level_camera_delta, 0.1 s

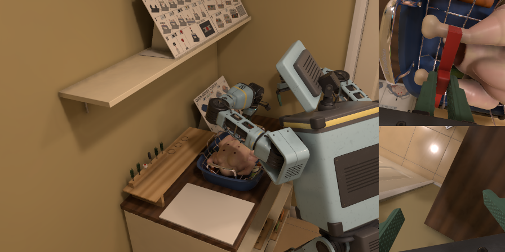R 535 871 1763, 19 96 -22, -98 16 -15, 110. L 253 902 1573, -16 98 8, -49 -1 -87, 15. Base. Camera 1097, -3 49 87, 100 7 0

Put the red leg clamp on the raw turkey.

R500500500 L500505500500500501497 B500500500
